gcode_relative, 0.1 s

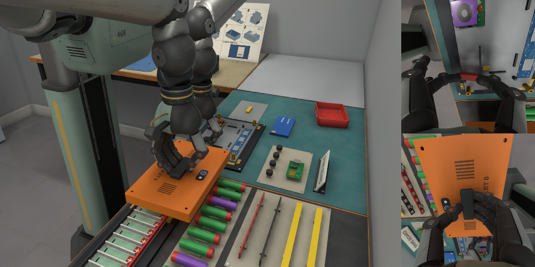R 414 -267 94, 1 1 -100, -100 0 -1, 18, tips 0 -19 145, 23 17 146, 0 17 146, -23 17 146. L 360 -63 23, -4 1 -100, 98 -18 -4, 25, tips 0 23 128, 23 -77 145, 0 -20 130, -23 -78 145. Base. Camera 668 -722 467, -36 79 -50, 91 41 -1

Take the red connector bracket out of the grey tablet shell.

T1 G91 G1 X0.0 Y0.5 Z0.2 A0.0 B0.0 C0.0 S3.4
T2 G91 G1 X-0.4 Y0.2 Z-1.9 A0.0 B0.0 C0.0 S10.1
T2 M100 (middle) 0.0 -1.0 1.0
